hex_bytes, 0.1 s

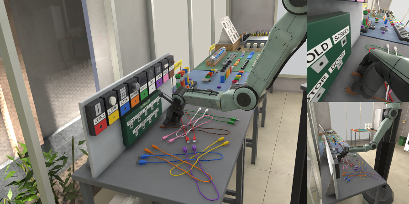R 18 695 1431, -48 87 6, 40 16 90, 9, tips 22 36 128, 24 77 131, 8 52 90, -13 49 80. Base. Camera 1550, -3 36 93, 100 8 0

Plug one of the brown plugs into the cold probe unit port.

7FB83980D78B80E82BEA9800800800800800800800800800800800800800800800
